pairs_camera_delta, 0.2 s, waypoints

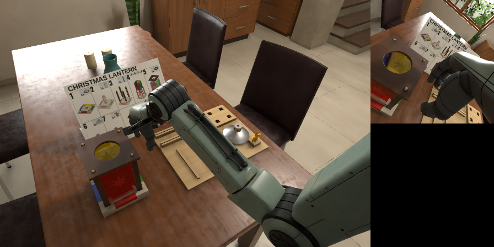R -124 47 742, -4 72 69, -52 -61 60, 48, tips 20 23 149, 31 90 150, 9 90 150, -13 49 79. Base. Camera 809, 1 -72 -69

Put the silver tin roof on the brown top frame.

position x=+49 y=-9 z=+39 rotation rx=-0.1 ry=+0.8 rz=+0.0 grip=-1 thumb thumb_x=+0 thumb_y=+0 thumb_z=+0 index index_x=+0 index_y=+0 index_z=+0 middle middle_x=+0 middle_y=+0 middle_z=+0 ring ring_x=+0 ring_y=+0 ring_z=+0 | base forward=+0 left=+0 turn_left=+0.0
